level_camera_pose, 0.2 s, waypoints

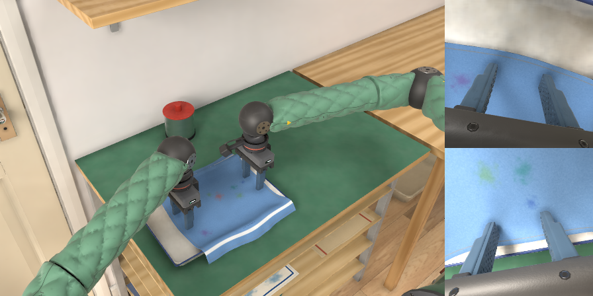R 79 819 851, 0 100 0, -57 0 82, 50. L -108 816 711, 0 100 0, -59 0 81, 50. Base. Camera 838, -1 64 77, 100 1 0
R520705463500600500443500582050 L473704428500600500441500581050 B500500500

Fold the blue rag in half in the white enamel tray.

R520705463499600500443500582010 L473705428500600500441499581010
